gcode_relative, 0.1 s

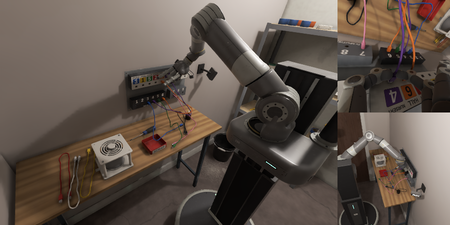R 14 -672 1119, 44 -33 -83, 88 34 33, 6, tips 0 -15 157, 30 118 163, 0 14 159, -30 123 159. Base. Camera 658 162 1562, -52 -66 -55, -81 58 7

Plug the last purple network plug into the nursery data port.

G91 G1 X0.1 Y-1.5 Z-0.6 A0.0 B0.0 C0.0 S0.0
